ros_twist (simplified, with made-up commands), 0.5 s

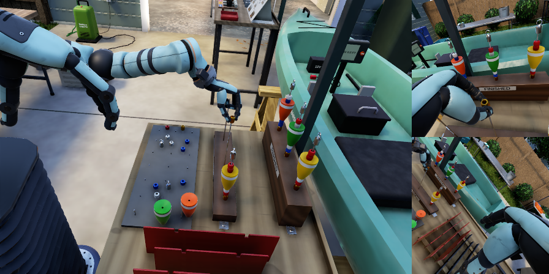R 408 -230 446, 0 0 -100, 100 0 0, 81, tips 13 -10 103, 18 89 104, 3 90 105. L 695 92 210, 17 -47 -87, -94 -34 0, 2, tips 13 -29 104, 13 -51 105, 5 -38 53. Base. Camera 515 -477 616, 15 76 -63, 99 -14 7

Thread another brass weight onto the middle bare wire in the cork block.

right_twist: {linear: {x: 0.000, y: 0.001, z: 0.000}, angular: {x: 0.00, y: 0.00, z: 0.00}}
right_gripper: {position: 0.081}
right_thumb: {thumb_x: 0.000, thumb_y: 0.000, thumb_z: 0.000}
right_index: {index_x: 0.000, index_y: 0.000, index_z: 0.000}
right_middle: {middle_x: 0.000, middle_y: 0.000, middle_z: 0.000}
left_twist: {linear: {x: 0.000, y: -0.001, z: -0.085}, angular: {x: 0.00, y: 0.00, z: 0.00}}
left_gripper: {position: 0.000}
left_thumb: {thumb_x: 0.000, thumb_y: 0.000, thumb_z: 0.000}
left_index: {index_x: 0.000, index_y: 0.000, index_z: 0.000}
left_middle: {middle_x: 0.000, middle_y: 0.000, middle_z: 0.000}
cmd_vel: {linear: {x: 0.000, y: 0.000}, angular: {z: 0.000}}
